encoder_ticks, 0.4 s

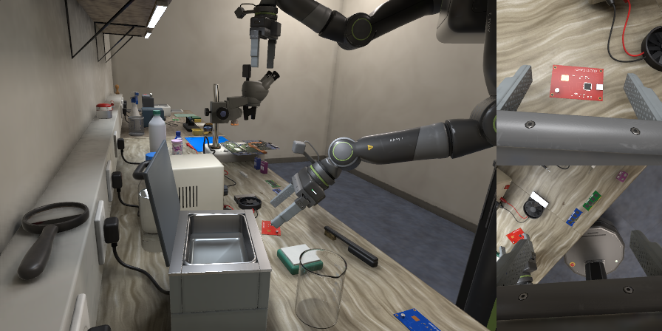R joints 62 -21 57 -4 -116 29, 595 69 1148, 0 0 -100, 0 -100 0, 110. L joints -12 3 85 -21 -33 -146, 435 322 805, 64 26 -72, 37 -93 0, 102. Torso joints 905. Camera 223 974 1124, 39 -87 -29, -91 -42 4
2753,1808,2692,2003,734,2380,110,1916,2079,3011,1811,1668,384,102,905

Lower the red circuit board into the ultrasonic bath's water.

2752,1808,2696,2002,732,2380,110,1951,2086,2910,1768,1727,445,87,905
